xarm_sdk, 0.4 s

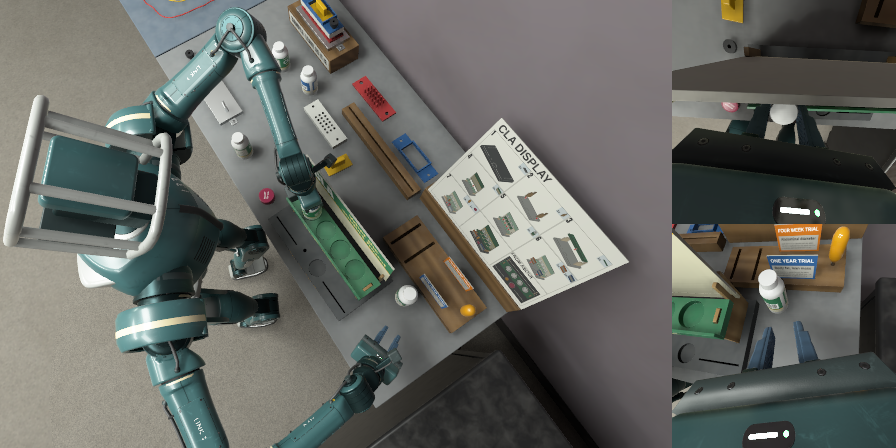R 510 -330 958, 56 47 -69, 65 -76 1, 28. L 381 55 1027, 9 2 -100, 22 -98 0, 35. Base. Camera 381 -306 2005, 5 27 -96, 98 -21 -1
right.set_servo_cartesian([509.7, -329.5, 958.2, 179.5, -46.7, 40.7])
right.set_gripper_position(214)
left.set_servo_cartesian([381.5, 55.2, 1027.3, 179.9, -5.0, 12.8])
left.set_gripper_position(270)
base.move(0.0, 0.0, 0.0)

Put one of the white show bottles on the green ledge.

right.set_servo_cartesian([509.6, -329.6, 958.0, 179.5, -46.8, 40.7])
left.set_servo_cartesian([381.3, 55.6, 1016.2, 179.9, -5.0, 12.8])
left.set_gripper_position(3)
base.move(-0.1, 0.0, 0.0)
